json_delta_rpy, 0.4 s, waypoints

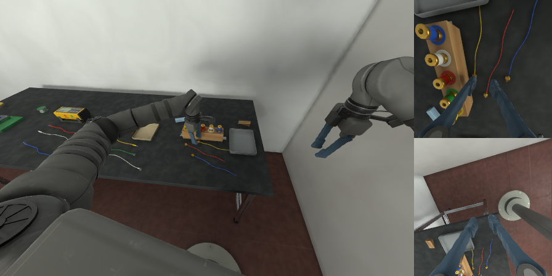R 520 -268 244, 0 0 -100, -99 -11 0, 28. L 592 240 71, 11 0 -99, -99 10 -11, 34. Camera 97 24 628, 66 21 -72, 30 -95 0

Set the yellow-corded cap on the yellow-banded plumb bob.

{"right": {"position": {"x": -0.1, "y": 0.2, "z": 0.1}, "rotation": {"roll": 0.0, "pitch": -0.1, "yaw": 0.0}}, "left": {"position": {"x": 23.0, "y": -5.7, "z": -46.7}, "rotation": {"roll": -0.4, "pitch": -1.4, "yaw": 3.0}}}
